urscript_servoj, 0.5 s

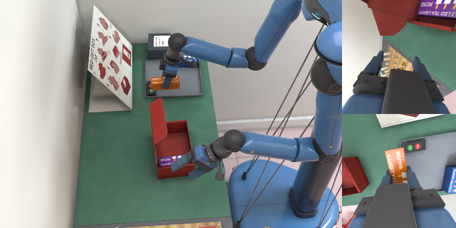R joints 7 9 100 1 -95 -8, 537 -267 126, 24 0 -97, 2 -100 1, 41. L joints -2 -16 124 -5 -60 -84, 494 220 177, 74 5 -67, -67 -4 -74, 82. Torso joints 759. Base. Camera 549 1071 1529, -1 -64 -77, -100 5 -3
servoj([0.1252, 0.1593, 1.7532, 0.0260, -1.6663, -0.1363]) # right
rq_move(143) # right
servoj([-0.0280, -0.2836, 2.1642, -0.0853, -1.0440, -1.4696]) # left
rq_move(32) # left
set_torso([0.759])
set_base([0.000, 0.000, 0.0000])

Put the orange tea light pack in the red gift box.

servoj([-0.1987, 0.1299, 1.7885, -0.0406, -1.6760, 0.1479]) # right
rq_move(150) # right
servoj([-0.0272, -0.2841, 2.1642, -0.0838, -1.0431, -1.4707]) # left
set_base([0.000, 0.000, -0.0002])
